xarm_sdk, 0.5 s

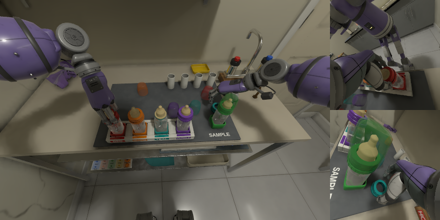R 522 -276 59, 0 -1 -100, 52 85 0, 64, tips 15 7 124, 24 86 126, 6 87 126, -10 40 66. L 417 175 146, 2 -4 -100, 88 48 0, 44, tips 15 -18 124, 24 -78 125, 5 -76 125, -10 -43 56. Base. Head -3 53. Camera 166 -4 490, 61 -3 -80, -5 -100 0
right.set_servo_cartesian([521.6, -275.9, 58.5, -179.8, 0.3, 148.6])
right.set_gripper_position(568)
right.move_thumb(15.0, 7.4, 124.3)
right.move_index(23.9, 86.3, 125.5)
right.move_middle(6.1, 86.7, 125.5)
right.move_ring(-9.9, 40.0, 66.0)
left.set_servo_cartesian([417.0, 175.3, 146.0, 180.0, 2.9, 118.4])
left.set_gripper_position(388)
left.move_thumb(15.5, -18.3, 124.3)
left.move_index(23.9, -77.8, 125.2)
left.move_middle(5.1, -76.4, 125.0)
left.move_ring(-10.0, -42.8, 55.6)
base.move(0.0, 0.0, 0.0)
head.move(-2.7, 52.7)

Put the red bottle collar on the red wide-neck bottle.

right.set_servo_cartesian([521.6, -275.7, 58.1, -179.8, 0.2, 148.6])
right.move_thumb(14.4, 6.7, 124.3)
right.move_index(23.9, 86.4, 125.5)
right.move_middle(6.1, 86.5, 125.5)
right.move_ring(-9.9, 40.0, 66.1)
left.set_servo_cartesian([415.9, 175.2, 143.4, 180.0, 2.3, 56.2])
left.set_gripper_position(259)
left.move_thumb(15.3, -40.3, 119.3)
left.move_index(22.7, -65.8, 123.3)
left.move_middle(5.4, -65.5, 122.2)
left.move_ring(-9.9, -42.2, 55.6)
base.move(0.0, 0.1, 0.0)
